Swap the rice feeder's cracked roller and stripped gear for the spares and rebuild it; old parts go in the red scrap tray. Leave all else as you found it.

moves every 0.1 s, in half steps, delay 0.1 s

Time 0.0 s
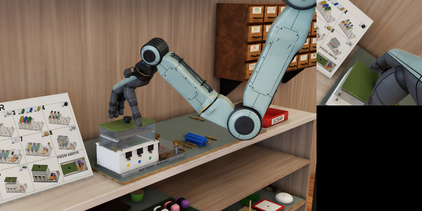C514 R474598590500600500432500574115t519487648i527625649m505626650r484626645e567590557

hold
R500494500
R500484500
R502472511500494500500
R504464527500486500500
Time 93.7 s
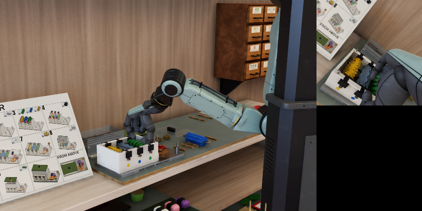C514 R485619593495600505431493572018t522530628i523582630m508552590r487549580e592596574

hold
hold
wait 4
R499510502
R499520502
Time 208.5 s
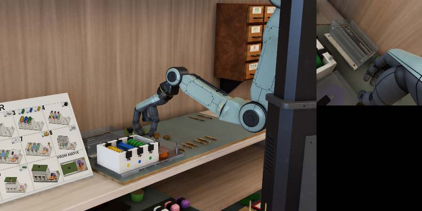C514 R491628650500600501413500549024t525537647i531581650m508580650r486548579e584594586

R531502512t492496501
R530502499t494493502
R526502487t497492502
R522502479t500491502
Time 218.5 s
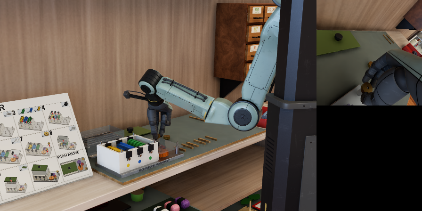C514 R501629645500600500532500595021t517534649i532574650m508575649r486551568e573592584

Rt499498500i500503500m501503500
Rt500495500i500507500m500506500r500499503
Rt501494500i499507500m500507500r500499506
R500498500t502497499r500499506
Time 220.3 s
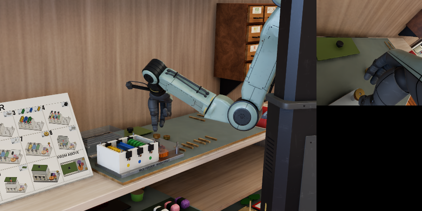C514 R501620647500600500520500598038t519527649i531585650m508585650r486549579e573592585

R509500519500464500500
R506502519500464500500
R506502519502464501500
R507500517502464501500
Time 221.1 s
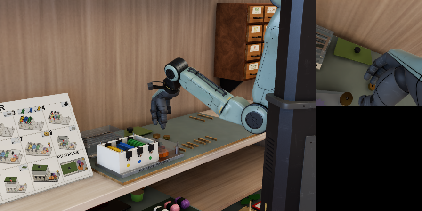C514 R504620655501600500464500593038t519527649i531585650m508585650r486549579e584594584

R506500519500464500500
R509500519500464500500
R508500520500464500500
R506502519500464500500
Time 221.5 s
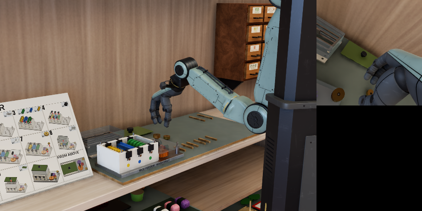C514 R506620660500600500440500580038t519527649i531585650m508585650r486549579e587595585

R506500519500464500500
R509500519502464501500
R509500519499464502500
R508500520500464500500
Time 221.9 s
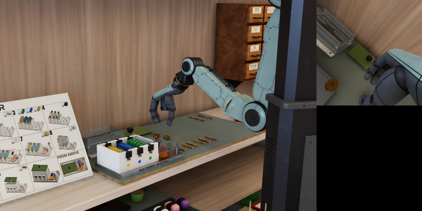C514 R507621664500600501420500560038t519527649i531585650m508585650r486549579e587594588

R506500519500464500500
R506500519500464500500
R508500520500464500500
R509500519498464499500
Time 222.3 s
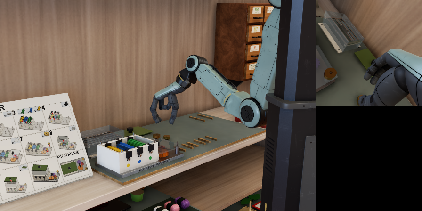C514 R509621668500600501406500534038t519527649i531585650m508585650r486549579e585593594

R507500517498464499500
R506500519500464500500
R506506519500466500500
R506526516500470500500
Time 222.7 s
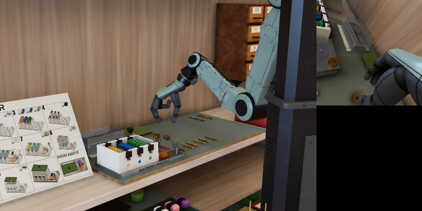C514 R510621672500600501400500507038t519527649i531585650m508585650r486549579e582590603

R506546512498478499500
R503544507500488500500
R500532500
R501516498500500500500
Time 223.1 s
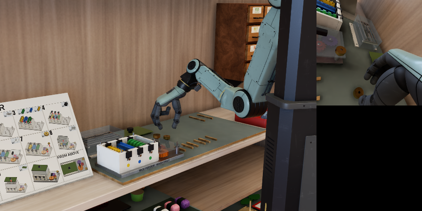C514 R511629674500600500400500492038t519527649i531585650m508585650r486549579e581588607

hold
hold
R499512502
R497524500
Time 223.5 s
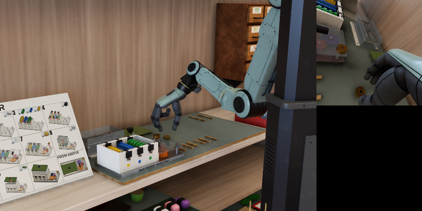C514 R511632674500600500400500493038t519527649i531585650m508585650r486549579e581589607

R498532499
R500536500t500504500i500497500m500498500
R500528500t500507500i500494500m500495500
R500516500i500494500m500495500
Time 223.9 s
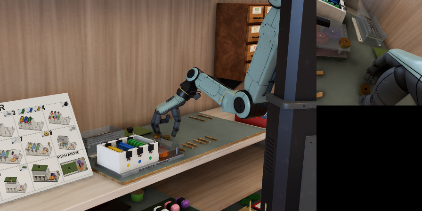C514 R511638674500600500400500493035t519529649i531583650m508584650r486549579e582589607

Rt500506500i500494500m500495500
Rt500505500i500494500m500495500
Rt500500499i500494500m500495500
Rm500495500
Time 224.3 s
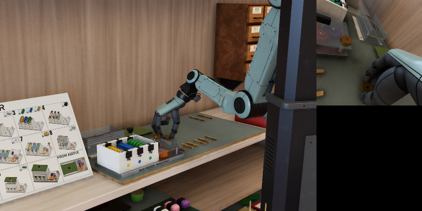C514 R511639674500600500400500493022t519536649i531576651m508577650r486549579e582589606

Rt500504499m500499500
Rt501510499i499498499m500500499r500500499
Rt501514497i499497498m500499498r500500496
Ri499495498m500496498
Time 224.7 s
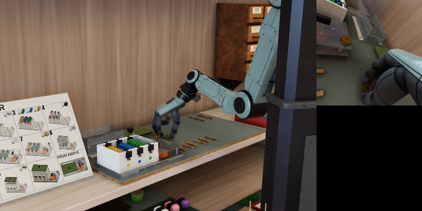C514 R511639674500600500400500493020t519536649i531575651m508576650r486549579e582589606

Ri499493498r500500496
Rm500494498r500500497
R500498500r500500497
R500488500t502510498r500501497
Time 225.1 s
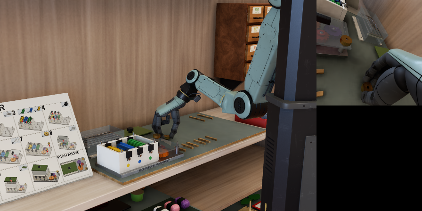C514 R511639674500600500400500493019t519537648i531574650m508576649r486549574e582589606

R500474500t502509498i499494498m499496499r500501497
R500452500t502507498i499495498m499497499r500501497
R501434496i499495499r500501497
R504428473500494500500t501508498
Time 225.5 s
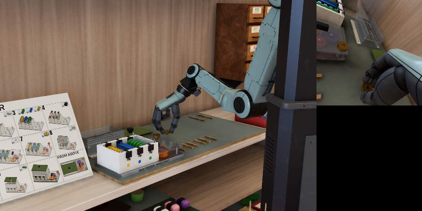C514 R511631674500600501400500493019t519537649i531574650m508575649r486550570e581589607

R510434448498486499500t501509498r500501498
R513460422498478499500t501510498i499493498m500496499r500501499
R516486404498474499500t501511498
R518500398498474499500
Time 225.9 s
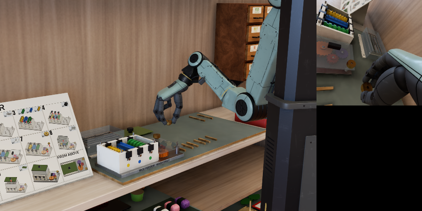C514 R514620658500600501402500478018t519537649i531574650m508575650r486551568e584591600

R518500398498472499500
R519500396497472500500t502510497
R518502398497472500500
R517508409498476499500
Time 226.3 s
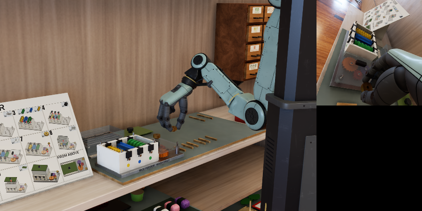C514 R517620639500600501408500461018t519538649i531574650m508575650r486551568e588594590

R513512426498480499500
R507518456497488500500
R503522482497494500500
R502516497
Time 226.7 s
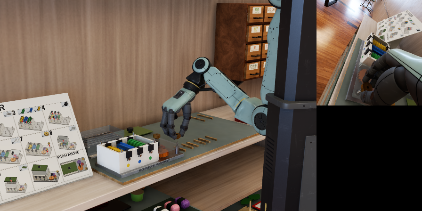C514 R520623625500600501413500450018t519538649i531574650m508575650r486551568e593595582

hold
R500500500
hold
hold
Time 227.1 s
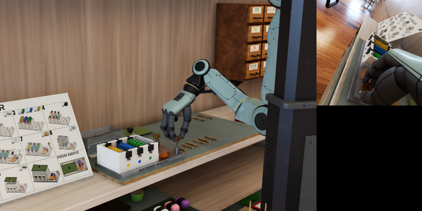C514 R520624625500600501413500450018t519538649i531574650m508575650r486551568e594595581

R502504501498500499500
R502508501
R502512501
R501516498
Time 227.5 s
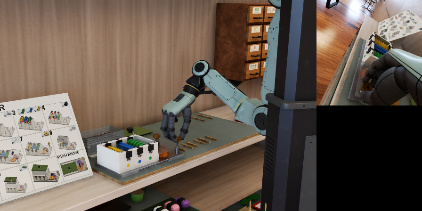C514 R520625625500600500413500450018t519538649i531574650m508575650r486551568e594595581

R501514498
R500508500
R500504500
Rt502509498m501498499
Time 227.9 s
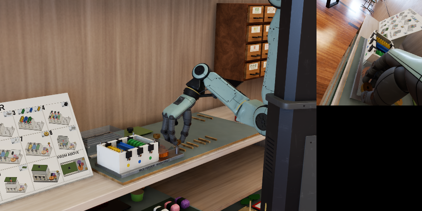C514 R520628625500600500413500450018t519537649i531574650m508575649r486551568e594595580

Rt502510498m501497499
hold
R500502500500502500500t502511497
R500502500500516500500
R500502500500530500500
R501502498500538500500
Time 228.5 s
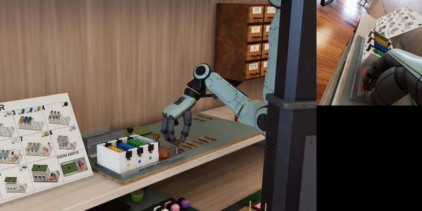C514 R520628625500600500410500457018t519537649i531574650m509575649r486551568e595596579

R501502498500538500500
R500502500500538500500
R500502500500538500500
R500502497502538501500
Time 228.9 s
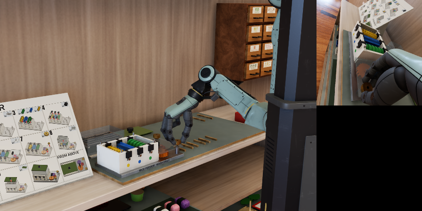C514 R520628625500600499401500488018t518537649i531574650m509575650r486551568e602596571

R500502497502538501500
R500502500500538500500
R500502500500538500500t504511497
R501500498502538501500
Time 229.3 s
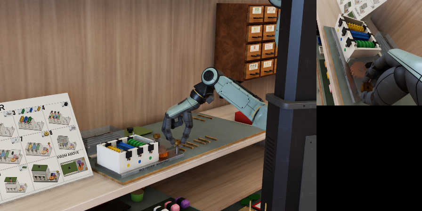C514 R520628625500600499401500513018t518537649i531573650m509575650r486551568e606595566

R498502499503538500500
R498502499500538500500
R501500498500536500500t503508499i499495499
R501500498500522500500t501503500i500499500m500499500
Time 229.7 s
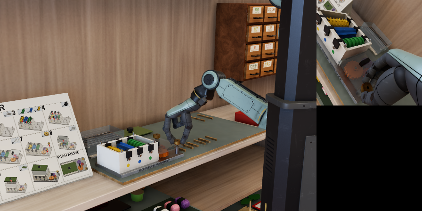C514 R520628625499600499409500541018t519537648i531573650m509575650r486551568e611594563

Rt500499500i500501500m500501500
hold
R500502500i500501500m500501500
Rt500499500i500501500m500501500
Rt500497500i500503500m500503500
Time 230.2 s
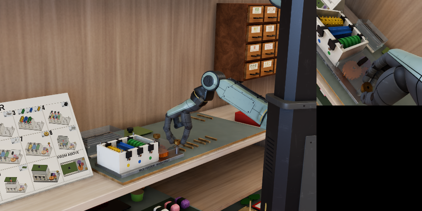C514 R520628625499600500411500547021t518536649i532575651m508577650r486551568e613594562

Rt501495500i499507500m500505500r500499503
Rt501496500i499505500m500505500r500498507
Rt501499500m500502500r500497508
R496500499m500499500r500498507
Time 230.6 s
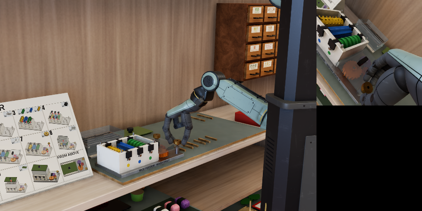C514 R520628625499600500411500546031t519531649i531581651m508582650r486550573e613594562

R480500493501502498500r500499505
R467500491i500499499r500500503
R463500496
R467500506r500500501
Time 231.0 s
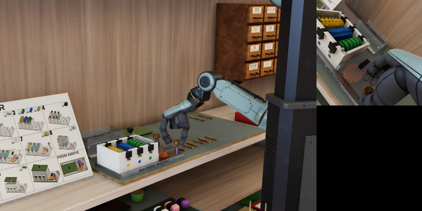C514 R516628624500600500412500547033t519529649i531581650m508581650r486548579e612595565

R474500516t499505499
R480500522
R489500529t496507499
R501500533t494506499
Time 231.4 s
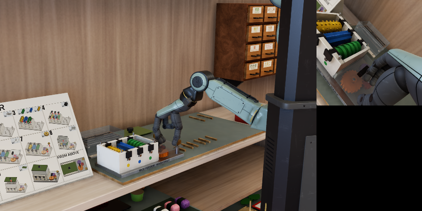C514 R510628626500600500412500547032t524529649i531580650m508580650r486548579e607595569

R515502530t492503499
R524502522t492498500
R530502509t493495500
R532502500t496492501
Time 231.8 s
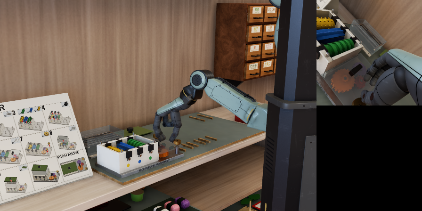C514 R512628632500600500412500548021t518540647i531580650m508580650r486548580e605595569

R528504488t498490502
R525504478t501489502
R515504471t504490502
R502502470t507492502
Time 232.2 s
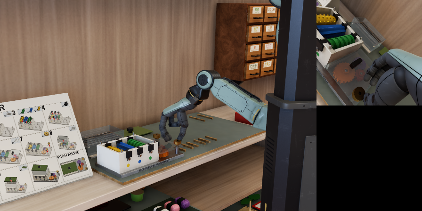C514 R517628630500600500412500547027t512534648i531580650m508580650r486548580e609595566

R488500472t508496501
R478500480t508501501
R474500492t506504500
R474500502t503506500
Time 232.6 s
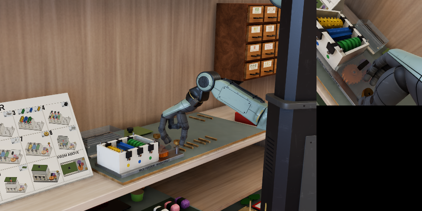C514 R515628624500600500412500547037t520524650i531580650m508580650r486548580e610595566

R476500513t501507499
R482502519t499507499
R489500526t497508498
R501500530t494507498
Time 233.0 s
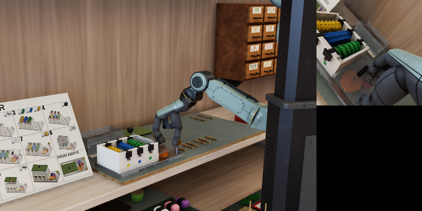C514 R510629626500600500412500547032t526529649i531580650m508580650r486548580e606595569

R514500529t492504499
R524502522t491500500
R532502510t492496501
R533502499t494493501
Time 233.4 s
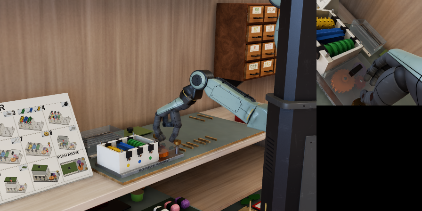C514 R512628631500600500412500547022t521540647i531580650m508580650r486548580e605596569

R529504486t496490502
R523504477t500489502
R514504473t502488503
R502504470t506491502
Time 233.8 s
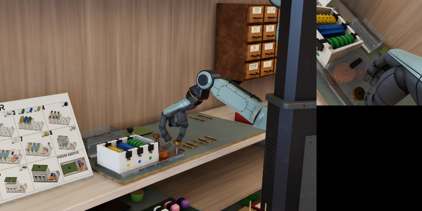C514 R518628630500600501412500547028t511533648i531580650m508580650r486548580e610595565

R489502470t508495502
R480500476t509500501
R474500489t508504500
R473500500t505507499
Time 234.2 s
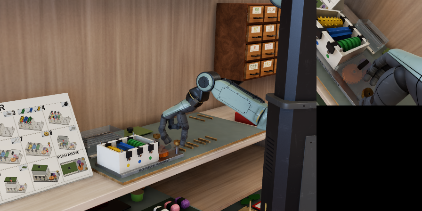C514 R516629624500600500412500547038t518523650i531580650m508580650r486548580e611595565

R476500513t502507499
R481500521t499507499
R492500526t497506499
R502500528t495506499
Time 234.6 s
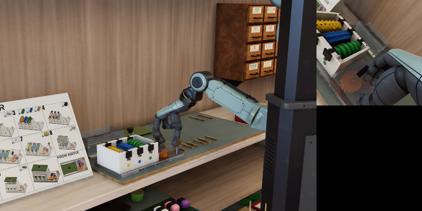C514 R510629627500600500412500547032t526529649i531580650m508580650r486548580e606595569

R515500528t492504499
R524502522t491500500
R531504512t491496500
R533504499t493492501
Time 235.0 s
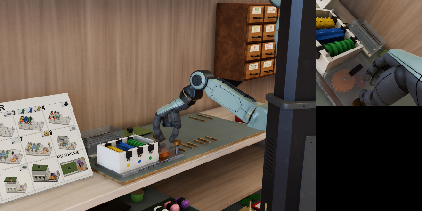C514 R512628631500600500412500548021t522540647i531580650m508580650r486548580e605596569

R529504486t496490501
R523504477t499488502
R515502471t503488502
R503502468t506491502
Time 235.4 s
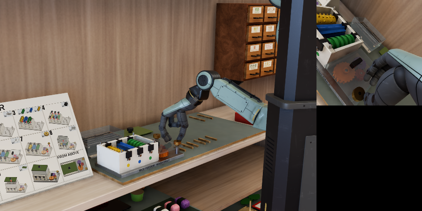C514 R517629630500600500412500547026t512535647i531580650m508580650r486548580e609595566

R489502470t508496502
R479500478t508500501
R474500489t507504500
R473500500t504506499
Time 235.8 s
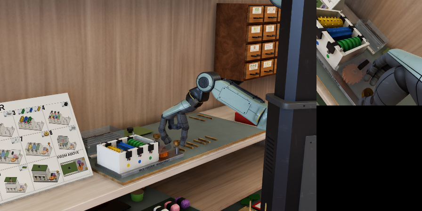C514 R516629624500600500412500547038t519524650i531580650m508580650r486548580e611595565

R476500513t502507499
R483502520t499507499
R492500526t497508499
R501500530t495507499
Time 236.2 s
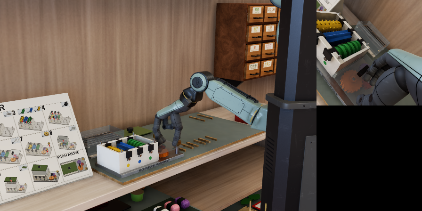C514 R510629626500600500412500547034t526527649i531580650m508580650r486548580e607595569

R514500529t492504499
R524502522t490500500
R532504510t491496501
R533504499t493493501
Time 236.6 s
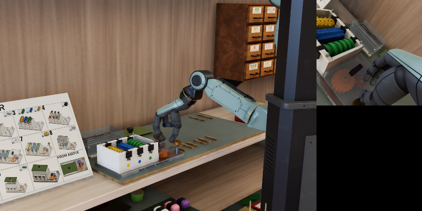C514 R512629632500600500412500548021t520540647i531580650m508580650r486548580e605595569

R529502486t496490502
R523504477t500488502
R512504472t502489502
R503502471t506491502
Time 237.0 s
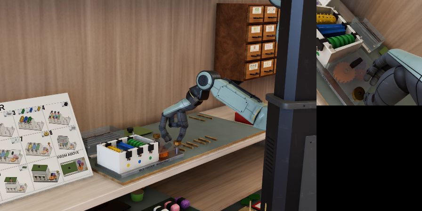C514 R517629630500600500412500547026t512535648i531580650m508580650r486548580e609595566

R500502478t508496501
Rt509500501
Rt507503500
Rt504504500
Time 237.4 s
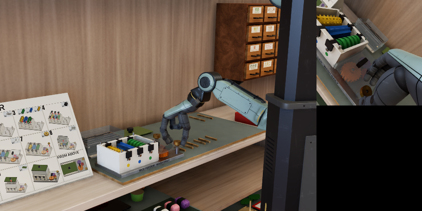C514 R518629626500600500412500547036t519525649i531580650m508580650r486548580e611595564

R498500499t502505499
R491500491t501506499
R480500486t500507499
R472498490t500507499
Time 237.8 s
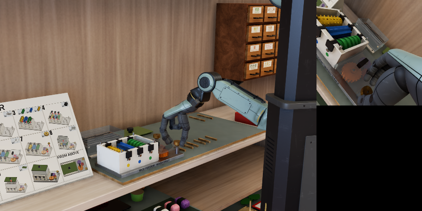C514 R517629625500600500412500547035t522527649i531580650m508580650r486548580e611595564

R470498501t499508499
R474500513t499509499
R480500522
R489500529t496507498
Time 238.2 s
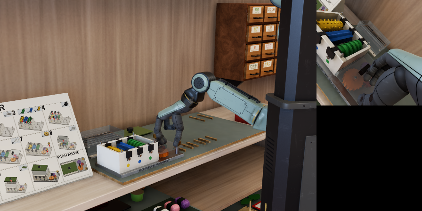C514 R511629625500600500412500547030t524532649i531580650m508580650r486548580e607595568

R501500530t494504499
R513500526t493500499
R523502523t493497500
R532502520t494494501
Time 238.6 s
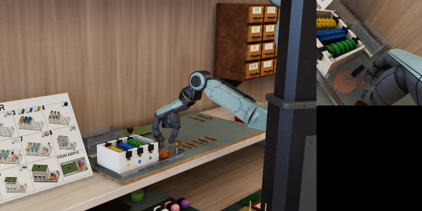C514 R511629630500600500412500547021t521540647i531580650m508580650r486548580e605596569

R540502513t496491502
R538500495t500492501
R531500473t503497501
R515502461
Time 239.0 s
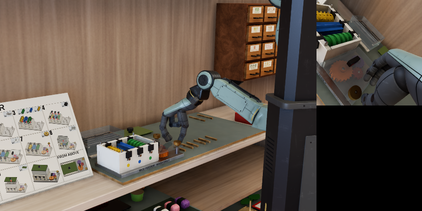C514 R518629632500600500412500547029t516532648i531580650m508580650r486548580e608595566

R499502460
R496502475
hold
hold
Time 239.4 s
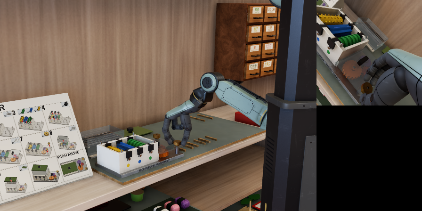C514 R520629625500600500412500547030t519532649i531580650m508580650r486548580e613594563

hold
hold
R500498500t501504500m500498500
R500496503t501506500i500496501m500495500
Rt500506500
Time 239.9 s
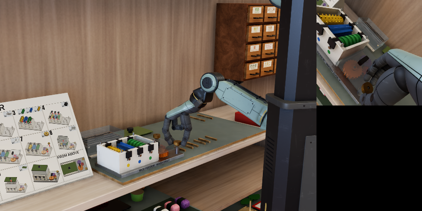C514 R520629625500600500412500547029t519532649i531580650m508580650r486548580e613594563

R500498500500502500500t500501499i500495500m500495500
R498498499500522500500i500494499m500495500
R499500502500544500500i500494500m500499500
R500500500500552500500i500495500
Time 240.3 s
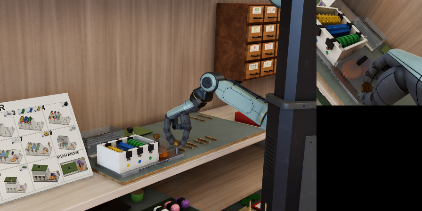C514 R520629625500600500418500557021t520533649i531574650m509574650r486548580e614594563

R501500498502554501500t500504500i500500499m500497499
R500500500503556500500t501508498i499499498m499495498r500501498
R500500500500560500500t501511497i499497498m499493497r500500496
R500500500500562500500t501510498i499495499m500494498
